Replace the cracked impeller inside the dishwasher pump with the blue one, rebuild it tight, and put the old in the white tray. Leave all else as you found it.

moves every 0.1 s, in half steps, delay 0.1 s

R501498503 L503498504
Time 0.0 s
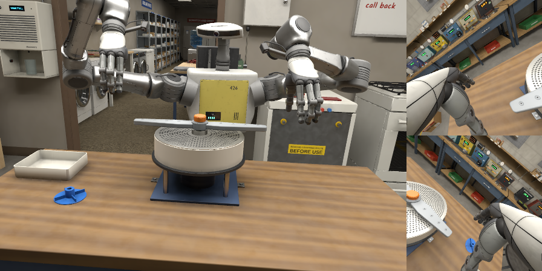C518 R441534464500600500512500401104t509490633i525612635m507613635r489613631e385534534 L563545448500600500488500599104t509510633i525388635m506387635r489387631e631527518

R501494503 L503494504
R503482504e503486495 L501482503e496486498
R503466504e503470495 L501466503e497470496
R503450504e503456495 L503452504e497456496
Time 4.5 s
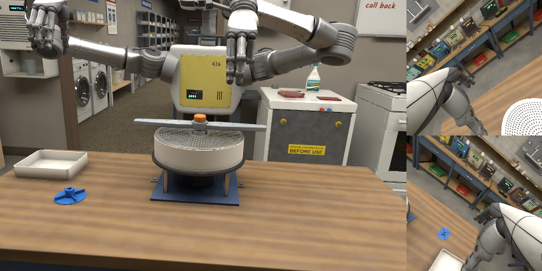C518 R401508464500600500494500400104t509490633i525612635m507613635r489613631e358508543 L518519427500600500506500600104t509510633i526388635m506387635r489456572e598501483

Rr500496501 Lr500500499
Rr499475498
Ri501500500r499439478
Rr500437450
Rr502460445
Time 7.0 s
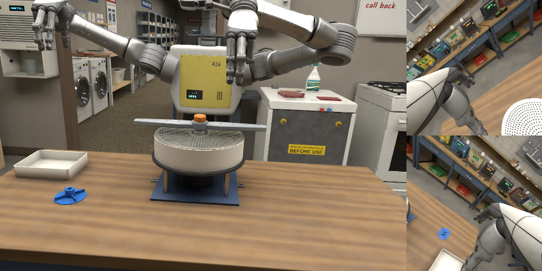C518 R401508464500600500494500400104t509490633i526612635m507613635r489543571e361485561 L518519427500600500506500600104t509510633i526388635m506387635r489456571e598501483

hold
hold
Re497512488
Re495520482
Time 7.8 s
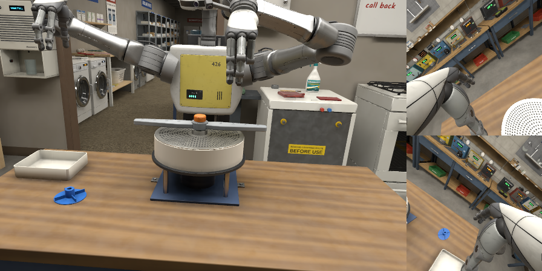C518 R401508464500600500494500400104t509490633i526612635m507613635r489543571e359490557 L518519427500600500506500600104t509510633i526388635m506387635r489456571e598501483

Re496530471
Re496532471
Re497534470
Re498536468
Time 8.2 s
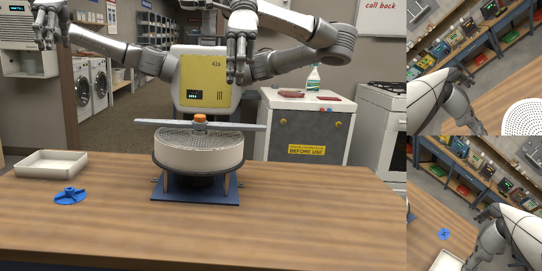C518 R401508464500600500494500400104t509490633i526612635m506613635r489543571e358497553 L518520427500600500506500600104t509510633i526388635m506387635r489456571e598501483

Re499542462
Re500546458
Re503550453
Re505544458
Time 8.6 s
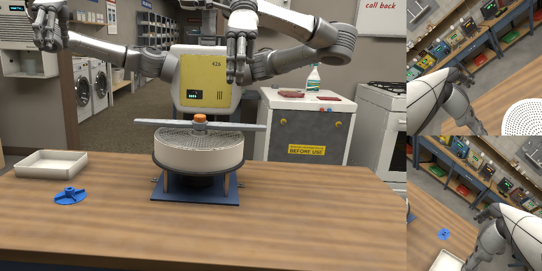C518 R401508464500600500494500400104t509490633i526612635m506613635r489543571e358505546 L518519427500600500506500600104t509510633i526388635m506387635r489456571e598501483

hold
hold
hold
hold
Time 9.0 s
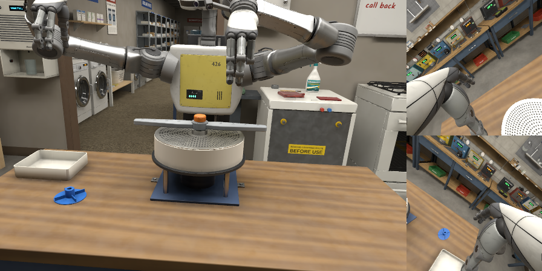C518 R401508464500600500494500400104t509490633i526612635m507613635r489543571e358508543 L518519427500600500506500600104t509510633i526388635m506387635r489456571e598501483

hold
Re500492504
Re498472521
R503496504e500456533
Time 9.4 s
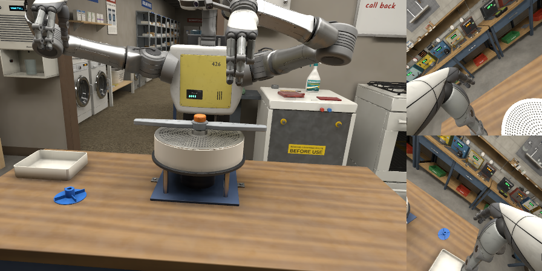C518 R401508464500600500494500400104t509490633i526612635m507613635r489543571e358505545 L518520427500600500506500600104t509510633i526388635m506387635r489456571e598501483

Re501454534
Re502462528
Re503464526
Re505466522
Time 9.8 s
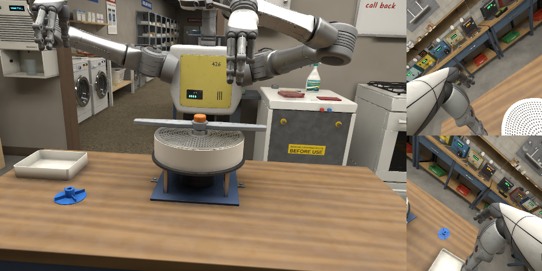C518 R401508464499600500494500400104t509490633i526612635m507613635r489543571e358497552 L518519427500600500506500600104t509510633i526388635m506387635r489456571e598501483

Re506468521
Re506474516
Re506474516
Re507474512
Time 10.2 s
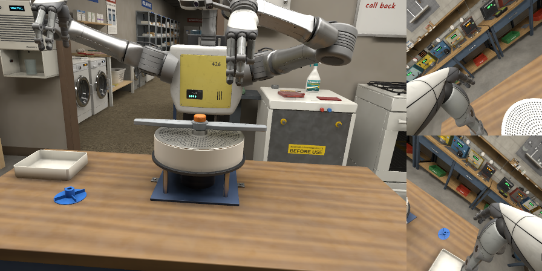C518 R401508464500600500494500400104t509490633i526612635m507613635r489543571e359491557 L518520427500600500506500600104t509510633i526388635m506387635r489456571e598501483

Re509470513
Re507476512
Re508476511
hold
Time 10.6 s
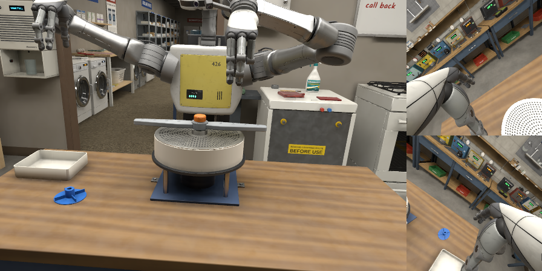C518 R401508464500600500494500400104t509490633i526612635m507613635r489543571e361485560 L518519427500600500506500600104t509510633i526388635m506387635r489456571e598501483

hold
hold
R510506503500510500500t501505501i500497501m500497500 L515488501
R520516501500522500500t501508501i500493501m500494500 L532478502
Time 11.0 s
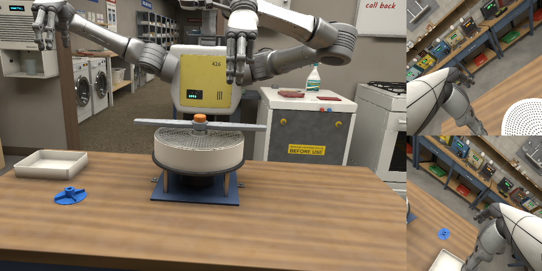C518 R401509464500600500492500400104t509491633i526612635m506612635r489543571e361485561 L518519427500600500506500600104t509510633i526388635m506387635r489456571e598501484

R538530500500544500500t502510500i500490500m500491500e516478472 L562472501
R551542500499562502500t502510500i500490500m500490500 L585476499
R564556500501578503500t502510500i500491499m500489500 L607484494
R570566498502588501500t502510500i500491500m500489500 L618494495
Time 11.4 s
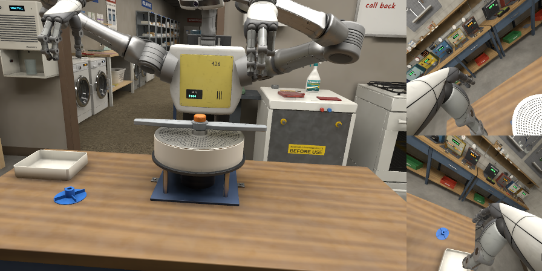C518 R408516464500600500460500408082t511502634i526600636m506602635r489543571e364481556 L531515426500600500506500600104t509510633i526388635m506387635r489457571e605500487

R573570496502592501500t502510500i500490500m500489500e576458385 L621500494
R572572497502594501500t500505500i500498500m500497500e589464376 L620500496
R572566499501594503500t501523497i499489499m500489498r500500498e601470378 L617498497
R569562500501594503500t500501500i500499500m500498500r499500500e612468388 L613496497
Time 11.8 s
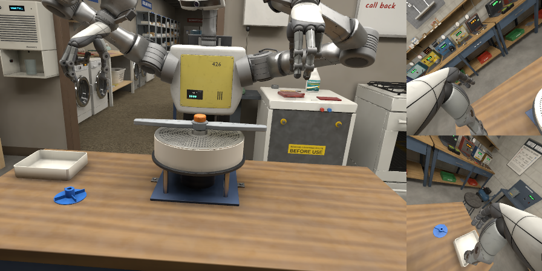C518 R425532463501600500409500459058t513516634i525590635m506590635r489543571e382472529 L559515424500600500506500600104t509510633i526388635m506387635r489456571e624503499

R569552500502594501500t500504500i500497500m500497500r500500501e614480398 L597498496
R570540498502594501500t498491501r500500501e604500406 L579498498
R568526497502592501500e589520417 L551498500
R566514497501592498500e576526430 L530498501
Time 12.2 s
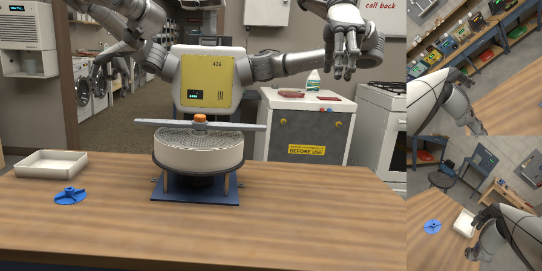C518 R439540462499600500403499525055t513516634i525588635m506588635r489543572e403470511 L576515423500600500506500600104t509510633i526388635m506387635r489457571e632504507

R565504498501592498500e565528443 L513496502
R567500499501592498500e556530449
R567500499501594498500e545532457
R567500499499594497500e532530467
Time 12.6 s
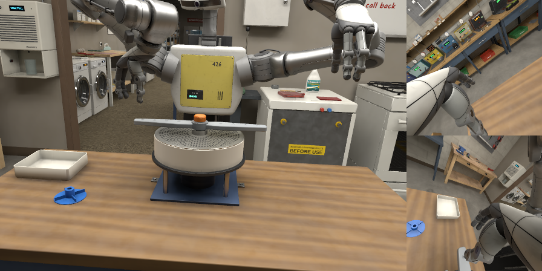C518 R451541461499600500432499573057t513515634i525587635m506588635r489543571e412474503 L578514423500600500506500600104t509510633i526388635m506387635r489456571e633504508

R565498498499592497500e521528475
R565498498499592497500e511524481
R565498498499594497500e503518488
R565498498500594496500e493510497
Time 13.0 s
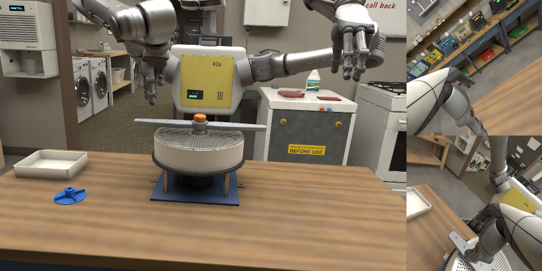C518 R467541461498600500500500600057t513514634i525587635m506588635r489543571e417478498 L578514423500600500506500600104t509510633i526388635m506387635r489457571e633504508

R565498498500594496500
R565498498500594496500
R565498498499592497500
R566496497497594496500
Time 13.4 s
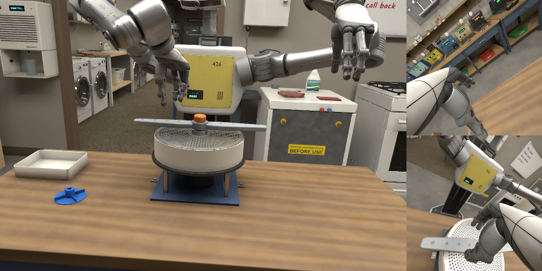C518 R481542460498600501561500579057t513514634i525587635m506587635r489543571e414477500 L578514423500600500506500600104t509510633i526388635m506387635r489457571e633504508

R568496497497594496500e478474527 L498498504
R563496499497590496500e483468530
R554502499497578496500e490470524
R545508499497564496500e498476519
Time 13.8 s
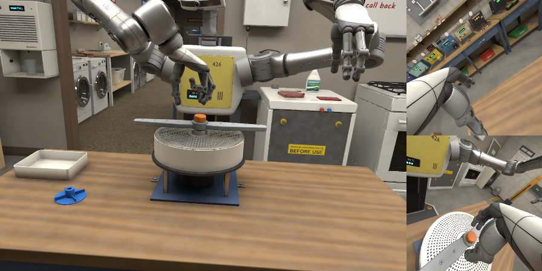C518 R494542459498600501596502529057t513514634i525587635m506587635r489543571e411471505 L578514423500600500506500600104t509510633i526388635m506387635r489456571e633504508

R530514499497544496500
R516514499497528496500
R506508501497514496500
R501504503
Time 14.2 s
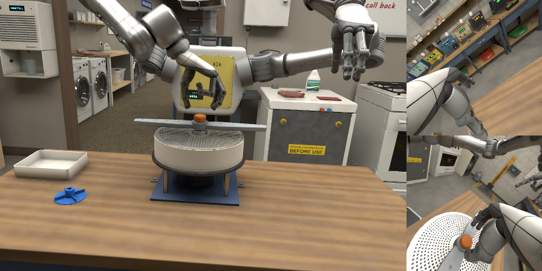C518 R499545459499600501600501506057t513514634i525587635m506587635r489543571e412468507 L578515423500600500506500600104t509510633i526388635m506387635r489456571e633504508

hold
R499498502498500499500
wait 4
R496498505 L496496505
R495498506
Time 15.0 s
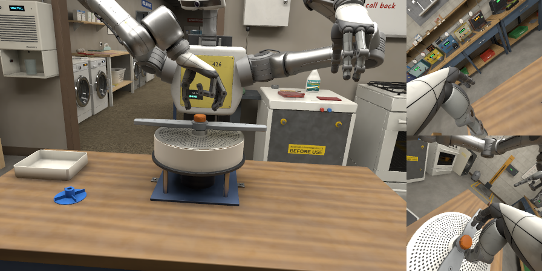C518 R500545459500600500600500505057t513514634i525587635m506587635r489543571e411468507 L578515423500600500506500600104t509510633i526388635m506387635r489456571e633504508

L496496505
hold
hold
R497508501t500502500i500499500m500499500
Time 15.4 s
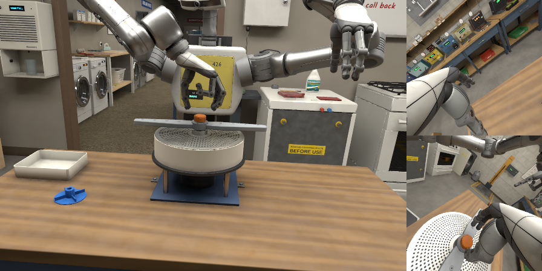C518 R499545459500600500600500505057t513514634i525587635m506587635r489543571e411468507 L577514424500600500506500600104t509510633i526388635m506387635r489456571e633504508

R496518500t501506500i500495500m500496500
R496526500m500495500
R497528501t501505500i500495500m500495500
R499524502t501504500i500495500m500496500
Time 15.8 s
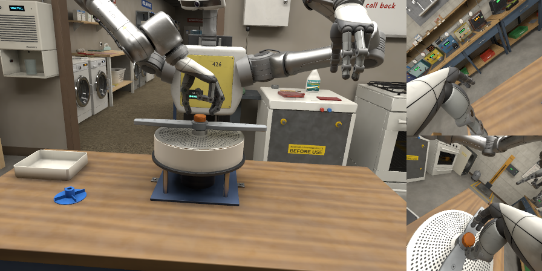C518 R499550459500600500600500505046t514520634i525583635m506583635r489543571e411471506 L577514423500600500506500600104t509510633i526388635m506387635r489457571e633504508

R499516502i500495500m500496500
Rt501503500i500495500m500496500
R496502503t501504500i500495500m500496500
R496500503i500495500m500496500
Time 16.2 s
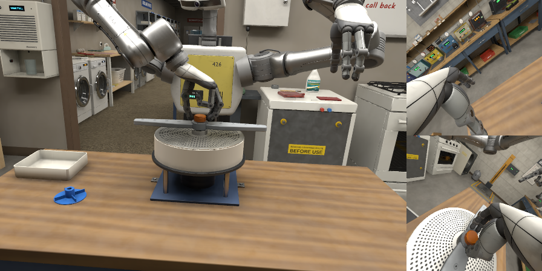C518 R499552459500600500600500505037t514524634i525576635m506578635r489543571e411472505 L577514423500600500506500600104t509510633i526388635m506387635r489456571e633504508

Rt501504500i500495500m500496500
Rt501504500i500495500m500496500
R499500502i500497500m500496500
Rt500499500i500500499m500496500
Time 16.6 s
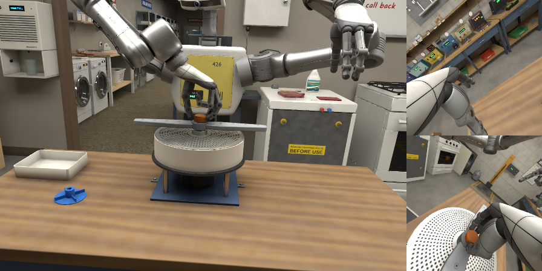C518 R499553459500600500600500505029t515527634i526572636m506573635r489543571e411472505 L577514424500600500506500600104t509510633i526388635m506387635r489456571e633504508

Rm500496500
R496500503500494500500t501507499i499495499m500498499
R496500503500486500500t502521495i499488498m500492497r500500497
R496498503500474500500t503527491i498485496m500489495
R498498504500460500500t502525492r500500497
